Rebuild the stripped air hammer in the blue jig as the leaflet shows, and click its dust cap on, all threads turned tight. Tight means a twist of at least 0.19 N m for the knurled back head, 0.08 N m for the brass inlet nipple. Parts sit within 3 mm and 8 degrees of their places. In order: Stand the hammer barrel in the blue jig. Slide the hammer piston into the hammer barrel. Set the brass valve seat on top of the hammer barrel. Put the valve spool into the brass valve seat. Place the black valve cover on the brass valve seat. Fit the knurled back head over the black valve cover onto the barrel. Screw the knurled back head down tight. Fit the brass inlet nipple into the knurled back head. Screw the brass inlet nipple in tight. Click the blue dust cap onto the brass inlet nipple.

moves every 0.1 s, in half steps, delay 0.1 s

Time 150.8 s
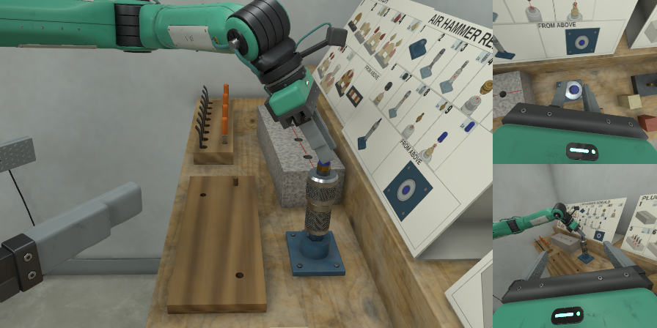C529 R469536314556506582583500444110e398614247 L533574389553583485472500404031e444539469

L496498500
L490488501
L478472506500500500503
L465458509
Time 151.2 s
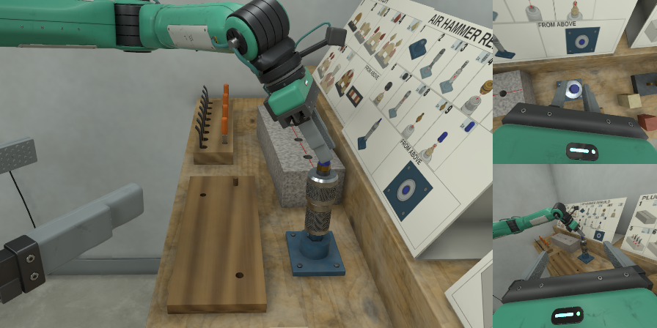C529 R470536314556506582583501444110e398614247 L532573390553584485472500404031e443538470

L451450512500500500510
L439450517
L427454520500500500513
L421458522e465478539
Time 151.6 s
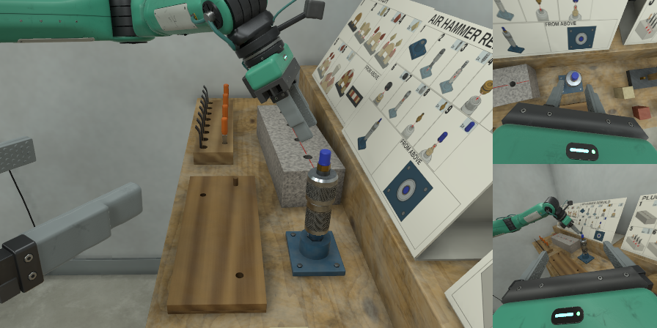C529 R469536314556506582583500444110e398614247 L521563393553584485473500404053e437534477

L421464522500500500511e461478541
L429472519
L443478516500500502504
L461484509
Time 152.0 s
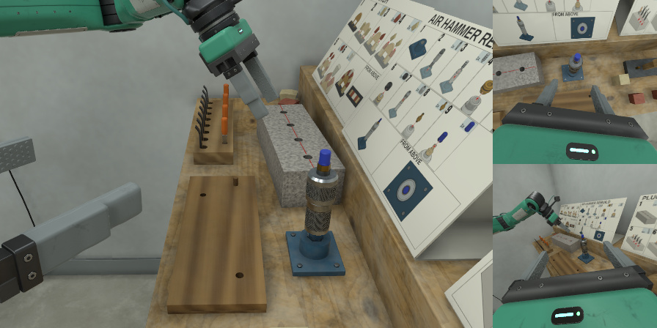C529 R469536315556506582583500444110e398614247 L506556397553583485473500404070e430531484

L476492504
L488496501
hold
hold
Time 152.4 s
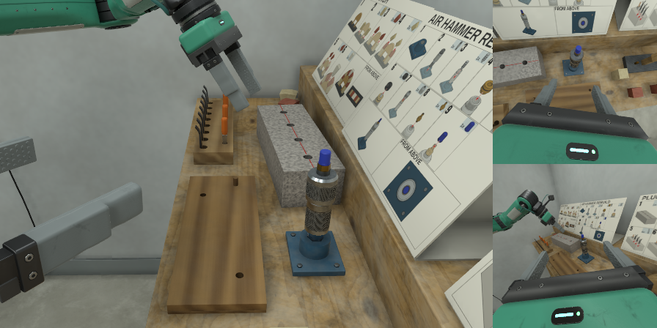C529 R469536315556506582583500444110e398614247 L502555398553584485473500404070e428530486

hold
hold
hold
hold
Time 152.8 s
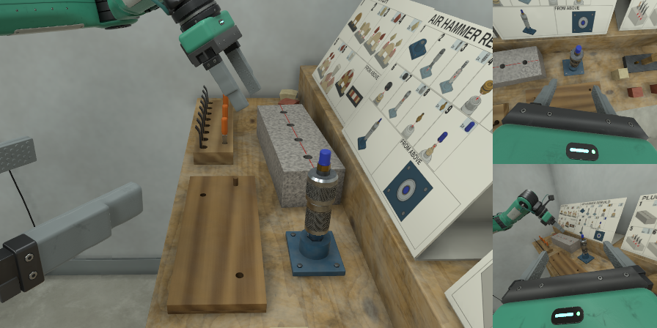C529 R469536315556506582583500444110e398614247 L502555398552584485473500404070e428530485

hold
hold
hold
hold
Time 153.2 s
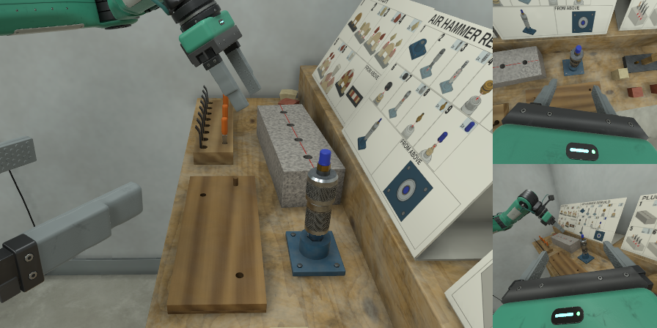C529 R469536315556506582583500444110e398614247 L502555398552584485473500404070e428530485

done
